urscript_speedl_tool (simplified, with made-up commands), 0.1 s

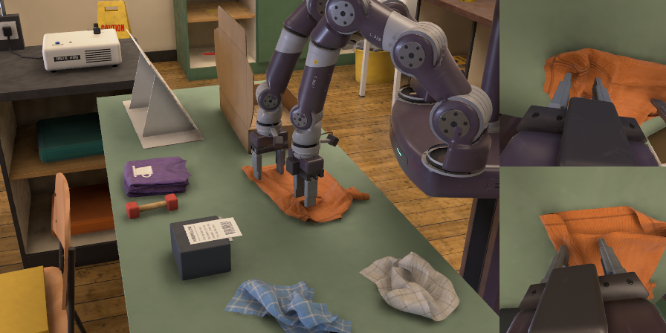R 45 795 1482, 0 100 0, 91 0 42, 59. L 131 776 1312, 1 100 -1, -43 1 90, 42. Base. Camera 815, 0 47 89, 100 1 0

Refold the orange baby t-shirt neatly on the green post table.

right: speedl(in_tool([0.000, 0.001, 0.017, 0.00, 0.00, 0.00]), a=5)
right: rq_move(95)
left: speedl(in_tool([0.001, -0.004, 0.043, 0.00, 0.00, 0.00]), a=5)
left: rq_move(141)
set_base([0.000, 0.000, 0.00])
